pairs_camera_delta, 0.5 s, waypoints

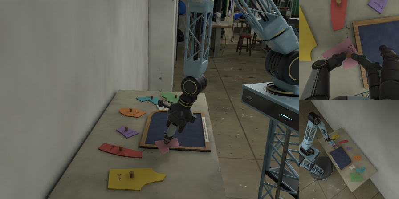R 83 162 1309, -32 80 51, 33 -41 85, 11, tips 0 -20 175, 30 96 176, 0 15 177, -30 96 176. Camera 681, 1 -94 -34

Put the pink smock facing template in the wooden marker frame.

position x=-39 y=-23 z=+59 rotation rx=-0.3 ry=-32.8 rz=-11.1 grip=-11 thumb thumb_x=+0 thumb_y=+13 thumb_z=-5 index index_x=+0 index_y=+0 index_z=+0 middle middle_x=+0 middle_y=-18 middle_z=-8 ring ring_x=+0 ring_y=+0 ring_z=+0
